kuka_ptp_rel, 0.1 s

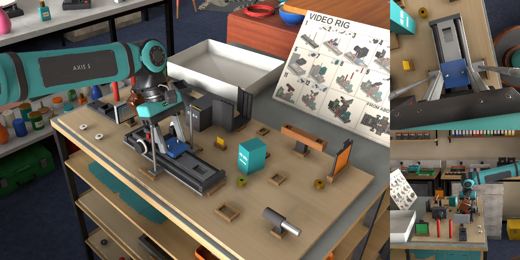R joints 14 -8 110 -22 80 -83, 528 -205 73, -11 -35 -93, -96 30 0, 53. Base. Camera -151 -637 665, 73 39 -57, 47 -88 -1

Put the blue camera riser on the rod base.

PTP_REL {A1 -0.01, A2 0.03, A3 0.19, A4 -0.01, A5 -0.20, A6 0.09}
GRIP(43.3)
